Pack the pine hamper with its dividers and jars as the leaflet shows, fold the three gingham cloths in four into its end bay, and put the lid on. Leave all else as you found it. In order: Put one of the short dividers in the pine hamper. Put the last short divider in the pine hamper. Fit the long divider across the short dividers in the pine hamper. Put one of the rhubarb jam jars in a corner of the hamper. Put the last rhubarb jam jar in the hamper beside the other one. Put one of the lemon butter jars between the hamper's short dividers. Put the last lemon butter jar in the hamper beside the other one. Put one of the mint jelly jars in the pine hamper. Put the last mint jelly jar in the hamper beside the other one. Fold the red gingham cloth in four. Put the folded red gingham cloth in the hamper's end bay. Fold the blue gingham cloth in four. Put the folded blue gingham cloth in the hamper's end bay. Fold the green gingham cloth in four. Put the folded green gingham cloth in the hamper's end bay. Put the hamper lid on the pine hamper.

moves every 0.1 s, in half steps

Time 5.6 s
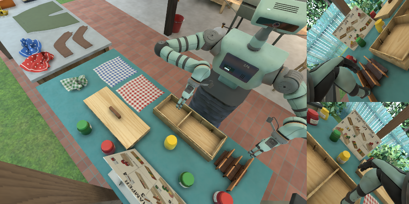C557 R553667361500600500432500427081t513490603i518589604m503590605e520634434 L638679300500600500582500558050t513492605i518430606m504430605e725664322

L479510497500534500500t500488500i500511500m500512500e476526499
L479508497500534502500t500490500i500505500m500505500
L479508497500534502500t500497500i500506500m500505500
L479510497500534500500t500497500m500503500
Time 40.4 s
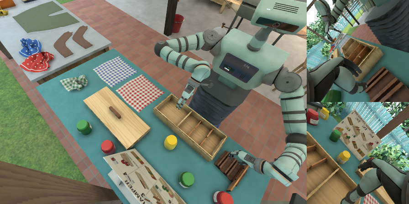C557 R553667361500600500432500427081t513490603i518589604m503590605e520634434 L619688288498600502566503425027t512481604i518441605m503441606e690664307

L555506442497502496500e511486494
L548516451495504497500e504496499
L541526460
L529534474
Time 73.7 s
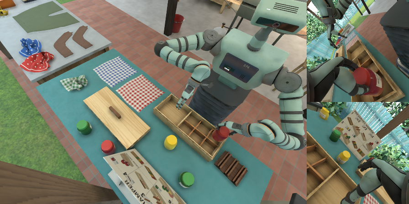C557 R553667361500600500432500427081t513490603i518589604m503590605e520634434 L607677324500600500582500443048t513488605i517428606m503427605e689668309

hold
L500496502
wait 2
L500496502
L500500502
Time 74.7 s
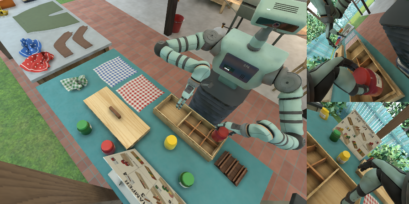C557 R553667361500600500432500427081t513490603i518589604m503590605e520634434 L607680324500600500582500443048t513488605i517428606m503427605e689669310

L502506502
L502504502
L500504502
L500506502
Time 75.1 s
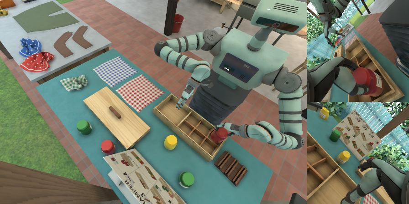C557 R553667361500600500432500427081t513490603i518589604m503590605e520634434 L607682324500600500582500443048t513488605i517428606m503427605e689671311

L500506502
L501506504
L501506504
L502504502
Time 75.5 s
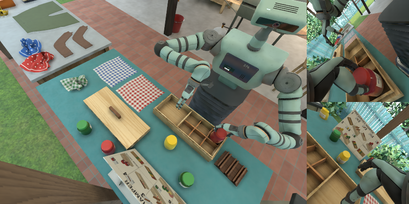C557 R553667361500600500432500427081t513490603i518589604m503590605e520634434 L607685324500600500582500443048t513488605i517428606m503427605e690672312

L502504502e497514510
L500506502e495514511
L500506502e499510506
L500506502e501508504
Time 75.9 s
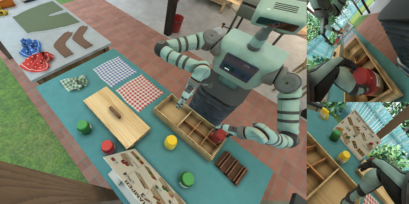C557 R553667361500600500432500427081t513490603i518589604m503590605e520634434 L607687324500600500582500443048t513488605i517428606m503427605e690675314

L500506502
L500504502
L502504502
L503506504
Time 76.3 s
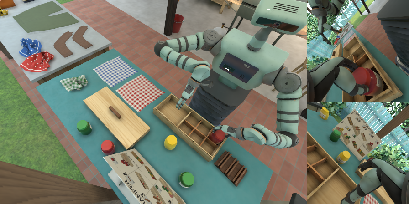C557 R553667361500600500432500427081t513490603i518589604m503590605e520634434 L607689324500600500582500443048t513488605i517428606m503427605e690676315

L501506504
L500506502
L500506502
L500504502
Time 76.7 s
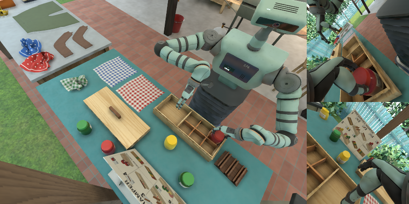C557 R553667361500600500432500427081t513490603i518589604m503590605e520634434 L607692324500600500582500443048t513488605i517428606m503427605e690678316

L502504502
L502506502
L500506502
L500504502
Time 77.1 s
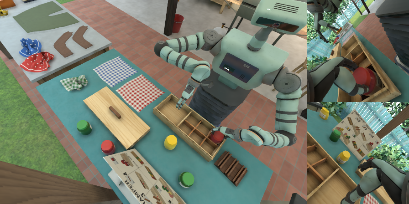C557 R553667361500600500432500427081t513490603i518589604m503590605e520634434 L607694324500600500582500443048t513488605i517428606m503427605e691679318

L500502502
L502502502
hold
L500494500
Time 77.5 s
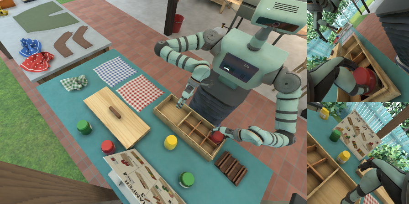C557 R553667361500600500432500427081t513490603i518589604m503590605e520634434 L607695324500600500582500443048t513488605i517428606m503426605e691679318

hold
hold
hold
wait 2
L502498502t501479496i500514499m500508499
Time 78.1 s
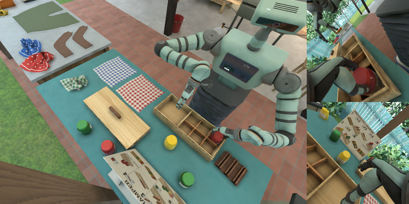C557 R553667361500600500432500427081t513490603i518589604m503590605e520634434 L607695324500600500582500443048t513488605i517428606m503426605e691679318

Lt499500500i500501500m500501500
Lt500501500i500499500m500499500
Lt500501500i500498500m500498500
Lt500501500i500498500m500498500
Lt500502500i500498500m500498500
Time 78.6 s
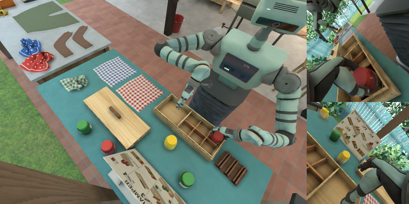C557 R553667361500600500432500427081t513490603i518589604m503590605e520634434 L607695324500600500582500443054t512491605i518425605m503424605e691679318

Lt500510499i500492500m500493500
Lt500511499i500491500m500492500
Lt500508500i500494500m500495500
Li500500499m501500500
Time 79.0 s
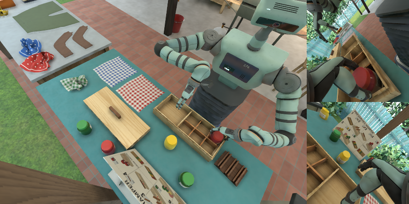C557 R553667361500600500432500427081t513490603i518589604m503590605e520634434 L607695324500600500582500443072t512501604i518415605m503417605e691679318

Li500503500m500503500
Lt500499500i500504500m500504500
Li500503500
hold
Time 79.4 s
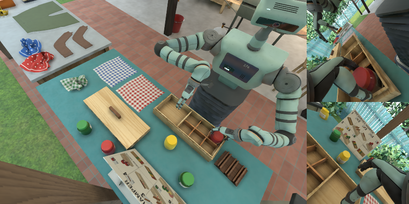C557 R553667361500600500432500427081t513490603i518589604m503590605e520634434 L607695324500600500582500443067t512500604i518421605m503420605e691679318

hold
R498498500t500505501i500495501m500495500 L500492502
R494498497 L500486502
R488500489t500505501 L500476502
R484500484t500501500 L500468502
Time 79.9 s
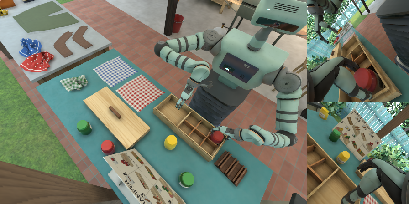C557 R551668360500600500432500427078t513495604i518584605m503585605e520635434 L607692324500600500582500443067t512500604i518421605m503421605e690677316

R479500481 L498458500
R475502479 L493452495t500503500i500498500m500498500
R475502477 L484448488t500505500i500495500m500495500
R475502477 L475448483500498500500e466470476
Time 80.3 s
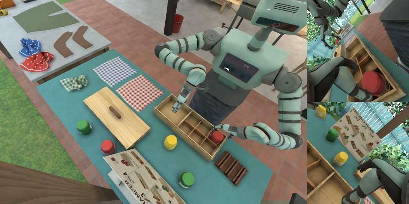C557 R546668355500600501432501427077t513495604i518584605m503585605e520637433 L605683322500600500582500443072t512503604i518418605m503419606e688670311

R475502477 L469454478500490502500e461476483
R475504479 L464462475500484502500e464480487
R475502477 L462476473500476500500e467488492
R475502477 L460488473500470500500
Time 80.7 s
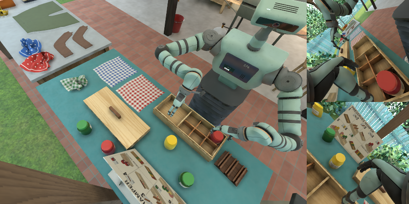C557 R540670349500600501432501427077t513495604i518584605m503585605e521639432 L597675316500600501588500453077t512505604i518416605m503416605e680666308

R475502477 L460494473498466502500
R475502477 L460498473498464502500
R475502477 L460498471498464500500
R475502479 L460498473498464500500
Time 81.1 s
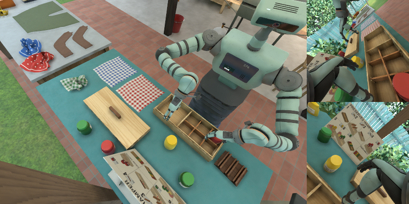C557 R534671344500600501432501427077t513495604i518584605m503585605e522641429 L588675310500600500597500477077t512505604i518416605m503416605e674665307

R475502479 L458498473498464502500
R475502477 L458498471498464502500e463504507
R475500477 L460500473500464500500e461502509
R477500477 L460498473500464500500
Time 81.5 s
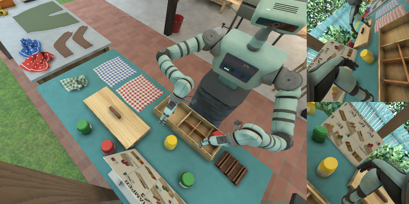C557 R528672338500600501432501427077t513495604i518584605m503585605e524642426 L579675303500600501600500504077t512505604i518416605m503416605e667664308

R477502477 L460498473498464502500
R475502477 L460498473496464503500
R475502477 L460498473498464500500
R475502479 L460498473498464500500
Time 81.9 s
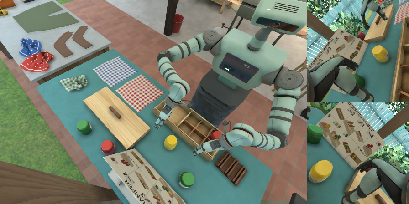C557 R522673332500600501432501427077t513495604i518584605m503585605e525642422 L570675296500600501595500531077t512505604i518416605m503416605e659662309

R475502479 L460500471498464500500
R475502477 L460498471498464502500
R475500477 L460498473498464502500
R477500477 L460498475498464500500
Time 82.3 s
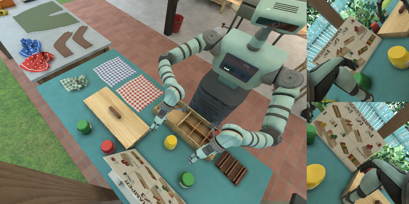C557 R516674327500600501432501427077t513495604i518584605m503585605e527642418 L560675290500600501583500555077t512505604i518416605m503416605e649658311

R479502481 L465498477498468500500
R484502484 L471498480498472500500
R488498489 L480498487498480500500
R495496495 L489498493498488500500
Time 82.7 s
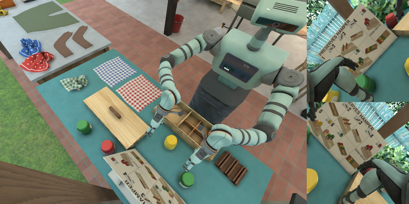C557 R512675323500600500432501427077t513495604i518584605m503585605e529641414 L553675285500600501570499571077t512505604i518416605m503416605e640654314

R498496498
L500496500
hold
hold
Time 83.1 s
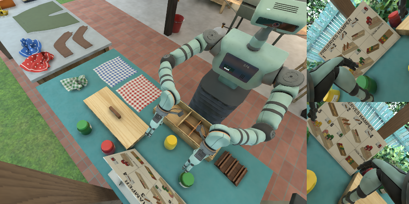C557 R512675322500600500432500427077t513495604i518584605m503585605e530641414 L553675284500600500568500573077t512505604i518416605m503416605e639653315

L503498504
hold
R505496503
R505494503
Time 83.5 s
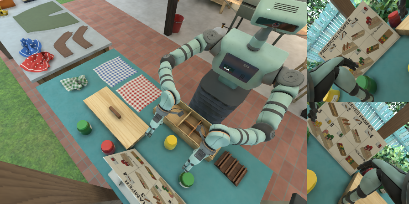C557 R512675322500600500432500427077t513495604i518584605m503585605e530641414 L553676284500600500568500573077t512505604i518416605m503416605e639653315

R503494504
hold
hold
hold
B501495500
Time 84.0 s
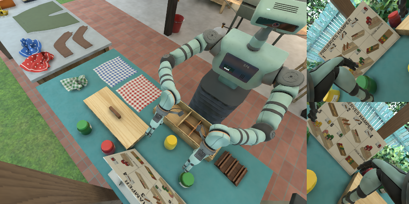C557 R512675323500600500432500427077t513495604i518584605m503585605e529641414 L553676284500600500568500573077t512505604i518416605m503416605e639653315

B503486500
B505476500
B506466500
B508457500
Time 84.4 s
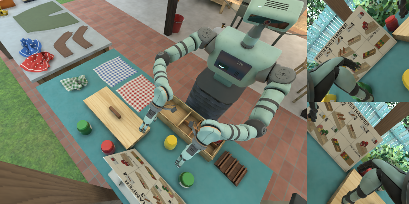C557 R501675329500600500432500427077t513495604i518584605m503585605e521641420 L542676290500600500568500573077t512505604i518416605m503416605e630653320

B510449500
B511443500
B512438501
B512436501
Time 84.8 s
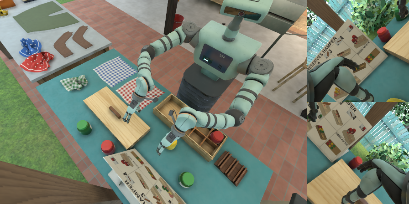C557 R479675343500600500432500427077t513495604i518584605m503585605e500641433 L520676304500600500568500573077t512505604i518416605m503416605e610653333

B512435500
B512435500
B512438500
B511442500
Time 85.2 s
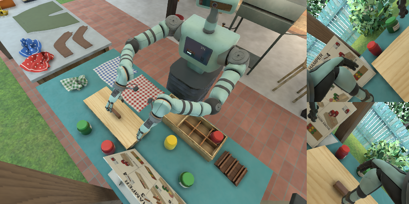C557 R458675356500600500432500427077t513495604i518584605m503585605e476641448 L499675318500600500568500573077t512505604i518416605m503416605e586653348

B510448500
B509456500
B507465500
B505474500
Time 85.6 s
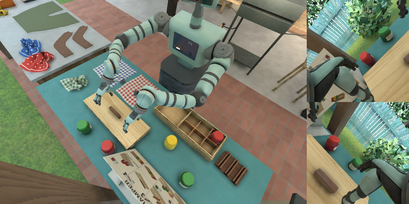C557 R439675368500600500432500427077t513495604i518584605m503585605e458641458 L480676329501600500568500573077t512505604i518416605m503416605e569653359

B503485500
hold
hold
hold
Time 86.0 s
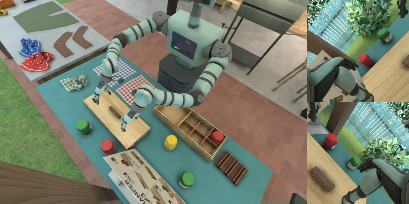C557 R438675368500600500432500427077t513495604i518584605m503585605e455641460 L479676330500600500568500573077t512505604i518416605m503416605e565654361

hold
hold
hold
hold
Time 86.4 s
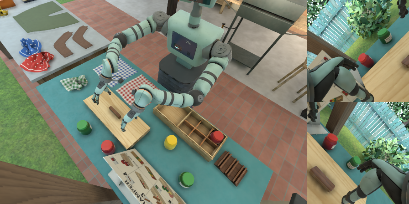C557 R437675369500600500432500427077t513495604i518584605m503585605e455641460 L478676330500600500568500573077t512505604i518416605m503416605e565653361

hold
hold
L502494502
R502494502
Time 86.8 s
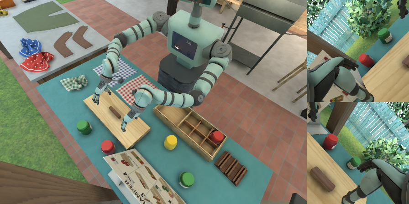C557 R438675369500600500432500427077t513495604i518584605m503585605e455641460 L479675330500600500568500573077t512505604i518416605m503416605e565653361

Re497508494 Le494508497
Re491514495 Le493516491
R500496502e489518493 L502496502e490520489
Re489518493 L502492500e490520489
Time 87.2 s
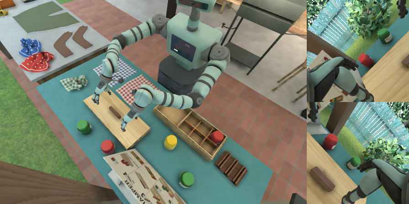C557 R437675369500600500432500427077t513495604i518584605m503585605e453644460 L478675330500600500568500573077t512505604i518416605m503416605e564656359

Re489520491 Le488524487
Re486524490 Le486528488
Re485526490 L503492504e484528486
R502492502e484526488 Le482530484
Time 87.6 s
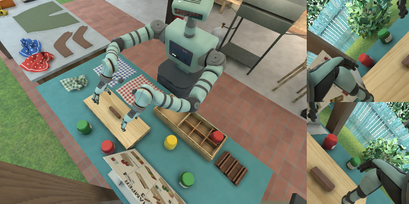C557 R438675369500600500432500427077t513495604i518584605m503585605e450649459 L479675330500600500568500573077t512505604i518416605m503416605e562663356

Re484526486 Le480532485
Re484528486 Le480530485
Re484528486 Le480530485
R503494504e484526486 Le478530485
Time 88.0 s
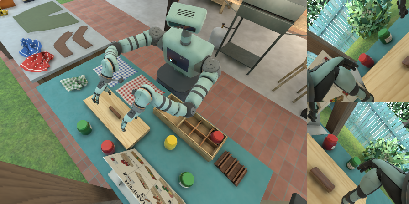C557 R438674369500600500432500427077t513495604i518584605m503585605e446654457 L479675330500600500568500573077t512505604i518416605m503416605e558670352

R503496504e486528484 Le478528485
Re486526484 L502496502e478526485
R502496502e487526482 Le478526485
Re487526482 Le476526485
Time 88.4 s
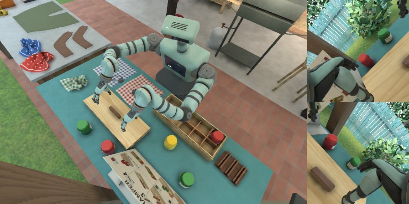C557 R438675369500600500432500427077t513495604i518584605m503585605e442660454 L479675330500600500568500573077t512505604i518416605m503416605e554676348

R502496502e488524484 L502496502e478522485
R502498502e492520485 L502498502e482518488
R502498502e494516487 Le487514492
Re496514488 L505498503e489512493
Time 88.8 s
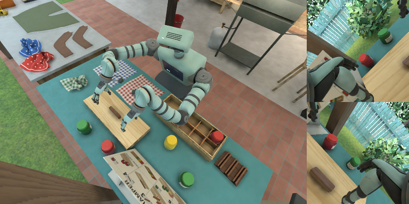C557 R437675369500600500432500427077t513495604i518584605m503585605e440664452 L478675330500600500568500573077t512505604i518416605m503416605e550680345

R502500502 Le491510495
hold
hold
hold
